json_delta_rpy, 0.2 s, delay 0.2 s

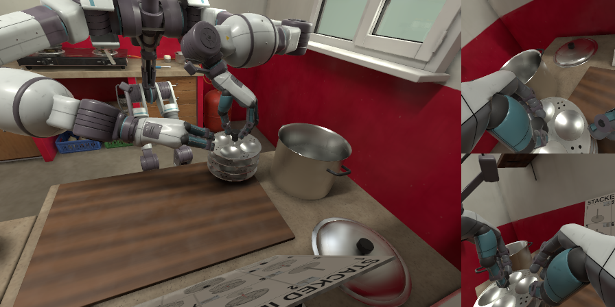R 720 -34 172, -10 84 -54, 90 31 31, 14, tips 21 41 153, 34 75 155, 9 75 155. L 700 80 170, 1 -1 -100, -62 -79 0, 20, tips 22 -37 153, 33 -77 154, 8 -78 155. Base. Camera 1163 -237 480, -68 45 -58, 50 86 8

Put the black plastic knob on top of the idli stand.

{"left": {"position": {"x": -0.2, "y": 0.1, "z": -4.5}, "grip": 0.04}}
